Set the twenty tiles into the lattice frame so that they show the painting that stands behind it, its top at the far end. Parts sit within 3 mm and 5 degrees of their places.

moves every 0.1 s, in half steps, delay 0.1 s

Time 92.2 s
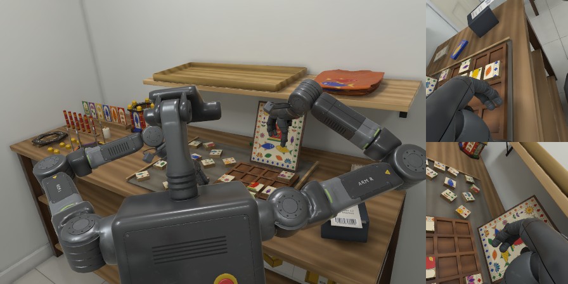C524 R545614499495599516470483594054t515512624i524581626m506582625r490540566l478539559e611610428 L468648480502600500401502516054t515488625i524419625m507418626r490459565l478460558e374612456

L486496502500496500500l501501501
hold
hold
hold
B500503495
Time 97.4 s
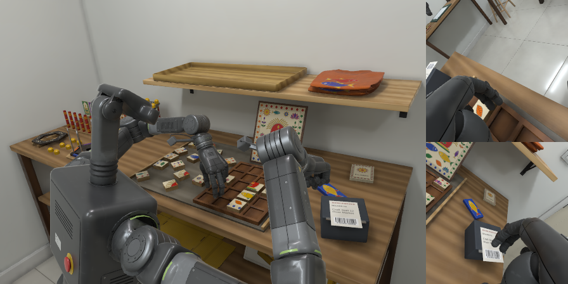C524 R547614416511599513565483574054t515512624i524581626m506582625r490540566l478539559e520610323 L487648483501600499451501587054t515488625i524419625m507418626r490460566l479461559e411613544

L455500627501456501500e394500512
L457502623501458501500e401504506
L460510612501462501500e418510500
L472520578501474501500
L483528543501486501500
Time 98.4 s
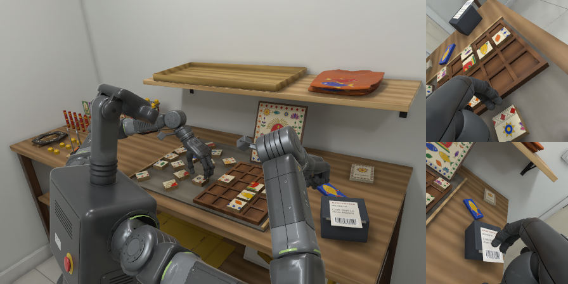C524 R546614416511599513565483574054t515512624i524581626m506582625r490540566l478539559e520610323 L475654519500600500419500559054t515488625i524419625m507418626r490460566l479461559e382616546

L499508499
L499520499
L499526499
L499522501t500497500i500503500m500503500
L499516501t500495500i500505500m500505500
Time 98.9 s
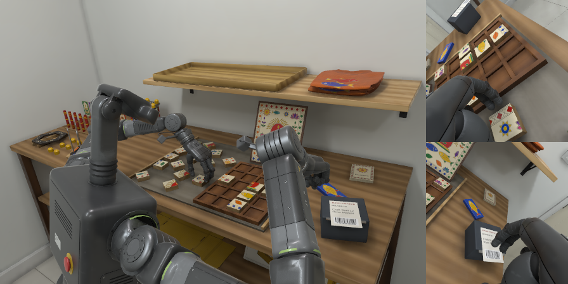C524 R546614416511599513565483574054t515512624i524581626m506582625r490540566l478539559e520610323 L475657519500600500419500559054t515488625i524419625m507418626r490460566l479461559e381618546

L499508501i500505500m500505500
L499502499t500495500i500505500m500506500
Lt500501500i500502500m500506500
Lt500498500m500501500
L497496500t501493499i499503500m500502499r500500499l500500499
L497480500t501487498i499505499m500503498r500500497l500500497
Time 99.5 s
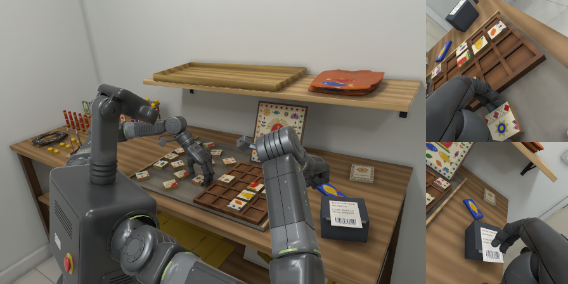C524 R546614416511599513565483574054t515512624i524581626m506582625r490540566l478539559e520610323 L475659519500600500419500559046t515486625i524424626m507425626r490460566l479461559e381619546

L503462500500496500500t501487498m499505498l501500497
L524446499499482499500t501487498i500507499m499507498r500500497
L552442500499464499500r500500497l501499498e537468501
L583460501501444499500m500507499l500500498e558464500
L603482502501430499500t500488498i499507499r500500497l500500498e576462497
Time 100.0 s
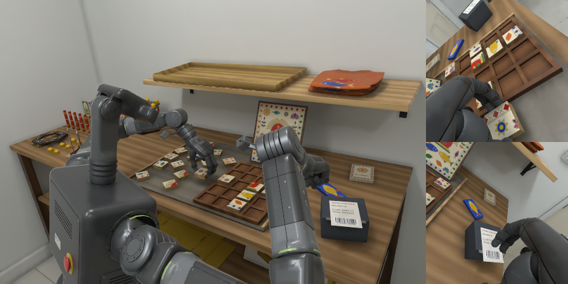C524 R546614416511599513565483574054t515512624i524581626m506582625r490540566l478539559e520610323 L480650520500600499413501549043t515483624i524425626m506425625r490460562l479461556e385615546

L615494502500422497500r500500497l500500498e595464490
L616498503500420497500e607464482
L615498502500420497500r499499497l500499498e617466472
L615498502501420499500e627468460
L615498502501420499500e633474446
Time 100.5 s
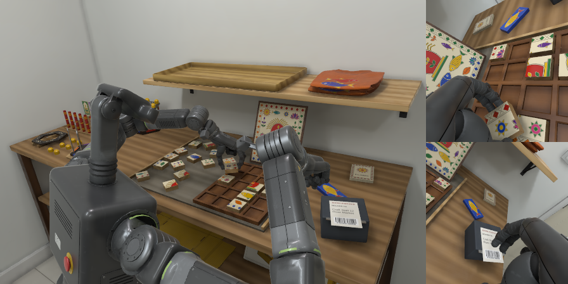C524 R546614416511599513565483574054t515512624i524581626m506582625r490540566l478539559e520610323 L508648520501600500401501486043t515483624i524425626m506425626r490460558l479460553e409605543

L615498502503420497500e635478430
L609500502503424497500r500498499l500499499
L599504503501430499500
L572512504501448499500
L542518501501468499500
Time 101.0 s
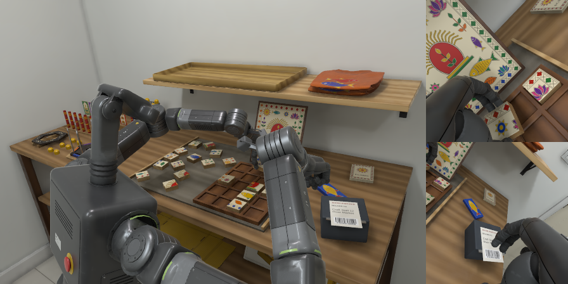C524 R547614415511599513565483574054t515512624i524581626m506582625r490540566l478539559e520610323 L537649521501600501430501428043t515483624i524425626m506425626r490458556l478459551e441601525

L517514500501484499500
L503504500
hold
hold
hold
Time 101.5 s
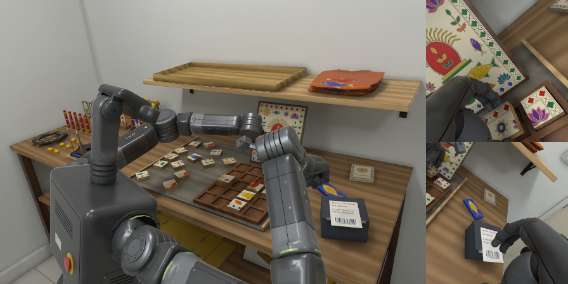C524 R546614416511599513565483574054t515512624i524581626m506582625r490540566l478539559e520610323 L542651521502600502442502418043t515483624i524425626m506425626r490457556l478459551e449603519

hold
L499504501500500497500
L497510503499502493500
L497516503
L496516501
L497512500
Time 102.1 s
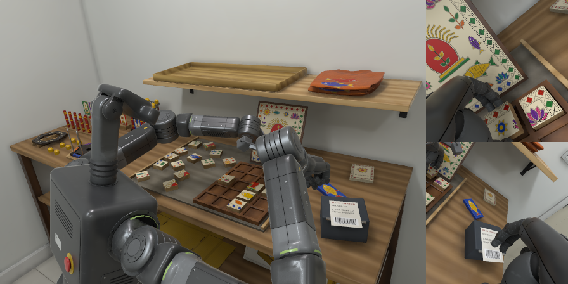C524 R547614416511599513565483574054t515512624i524581626m506582625r490540566l478539559e520610323 L543654521505600501441504419043t515483624i524425626m506425626r490457556l478459551e448605520

L497510500t500491499i500505499m500505499
L497508500t500497500i500502500m500502500
L497506500t500501500i500499500m500499500
Lt500501500i500498500
L497500500t500501500i500498500m500498500
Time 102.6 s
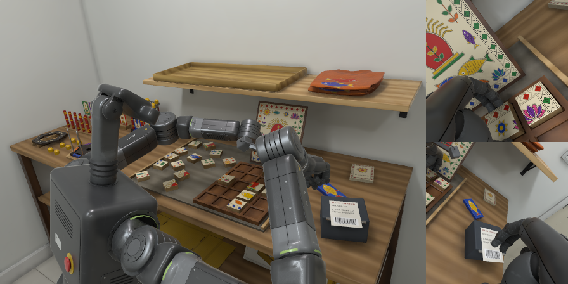C524 R547614416511599513565483574054t515512624i524581626m506582625r490540566l478539559e520610323 L543657521505600501441504419045t515485624i524424626m506424626r490457556l478459551e448606521

L497500500t500502500i500497500m500497500
L497496500t500504500i500496500m500496500
L497478500e503486494
L490460504t500501500m500497500r500501504l501502502e496476498
L458454520500512500500i500499500l501502505e459476533
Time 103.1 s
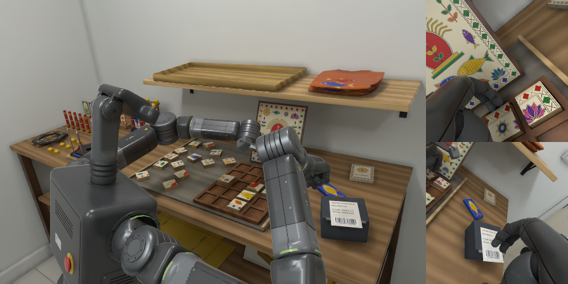C524 R547614416511599513565483574054t515512624i524581626m506582625r490540566l478539559e520610323 L543656521505600501441504419054t514488624i524420626m506420626r490457556l478459551e448606521

L421460542499524501500m500499500r500503504l500502505e417480567
L391476559500532503500r500501505e384490584
L378488566500536503500r500501505l500500502e367498581
L375496566500538503500r500500504l501500502
L374498564498540504500
